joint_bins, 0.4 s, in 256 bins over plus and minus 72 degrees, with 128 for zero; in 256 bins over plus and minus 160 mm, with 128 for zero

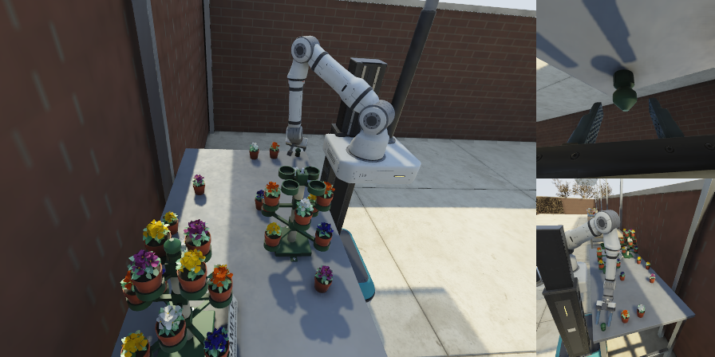R joints 130 56 130 -111 47 7, -311 -205 794, -64 29 -71, -42 -91 0, 60. Torso joints 561. Base. Camera 1070 -534 1506, -83 10 -55, 8 99 7

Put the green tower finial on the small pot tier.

130 134 124 124 129 130 45 128 128 128 128
